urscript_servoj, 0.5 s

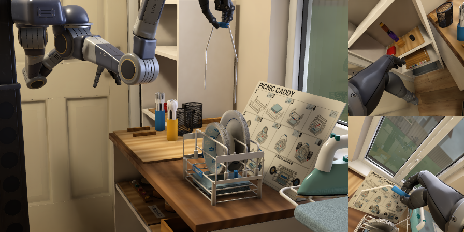R joints 74 83 -3 76 53 -109 -18, 375 -602 474, 33 -7 -94, 92 -21 34, 10, tips 16 34 124, 24 59 125, 7 59 126, -10 43 56, -22 42 51. L joints 69 50 -74 131 38 -98 38, 405 220 177, 0 0 -100, -100 0 0, 96, tips 15 12 123, 21 -106 124, 4 -106 125, -13 -107 122, -28 -104 102. Torso joints 560. Base. Camera -526 -1711 530, 54 81 -23, 83 -55 0
servoj([1.2959, 1.4457, -0.0454, 1.3311, 0.9318, -1.9078, -0.3112]) # right
rq_move(228) # right
set_thumb([0.016, 0.034, 0.124]) # right
set_index([0.024, 0.059, 0.125]) # right
set_middle([0.007, 0.059, 0.126]) # right
set_ring([-0.010, 0.043, 0.056]) # right
set_little([-0.022, 0.042, 0.051]) # right
servoj([1.1985, 0.8746, -1.2973, 2.2889, 0.6592, -1.7082, 0.6678]) # left
rq_move(0) # left
set_thumb([0.015, 0.012, 0.123]) # left
set_index([0.021, -0.106, 0.124]) # left
set_middle([0.004, -0.106, 0.125]) # left
set_ring([-0.013, -0.107, 0.122]) # left
set_little([-0.028, -0.104, 0.102]) # left
set_torso([0.560])
set_base([0.000, 0.000, 0.0000])

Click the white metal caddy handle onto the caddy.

servoj([1.5192, 1.2901, -0.1598, 1.2322, 1.0859, -1.7516, -0.5462]) # right
rq_move(255) # right
set_thumb([0.018, 0.054, 0.116]) # right
set_index([0.022, 0.050, 0.122]) # right
set_middle([0.006, 0.049, 0.121]) # right
set_little([-0.021, 0.042, 0.051]) # right
servoj([1.1983, 0.8737, -1.2991, 2.2861, 0.6572, -1.7061, 0.6665]) # left
